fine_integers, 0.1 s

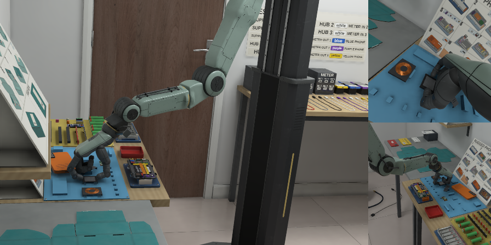R 698 41 5, 1 13 -99, 95 -31 -3, 24, tips 22 26 129, 22 86 131, 8 52 83, -13 49 74. Camera 1319 1510 705, -53 -80 -29, -85 53 9
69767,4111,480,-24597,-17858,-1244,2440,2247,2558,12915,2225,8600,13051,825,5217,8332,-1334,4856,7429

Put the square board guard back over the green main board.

69787,4094,1168,-24690,-17937,-1269,957,2301,3342,12697,2327,7818,12820,825,5217,7932,-1334,4956,7129
